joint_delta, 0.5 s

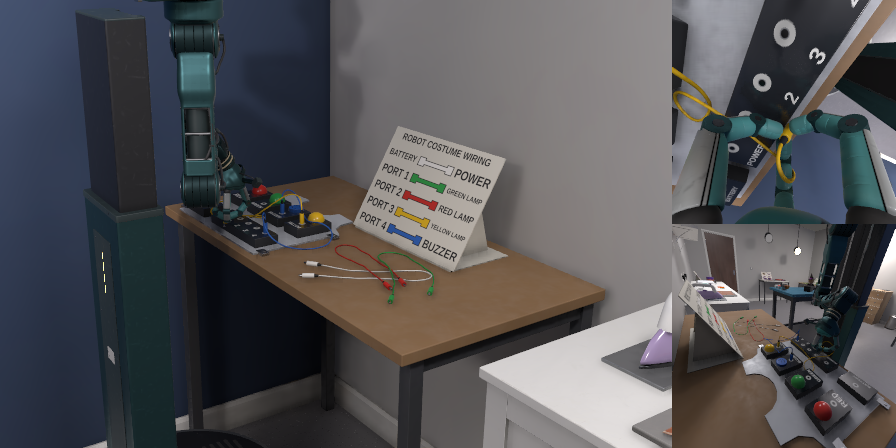R joints -64 -16 126 -33 -91 -123, 225 177 38, -5 0 -100, -100 -1 5, 10, tips 0 -11 134, 14 8 137, -12 7 137. Torso joints 769. Base. Camera -753 -1921 825, 50 80 -33, 85 -53 0

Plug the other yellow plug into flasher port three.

R498502508480504496490t500502498i486492491m513493491 B500500500
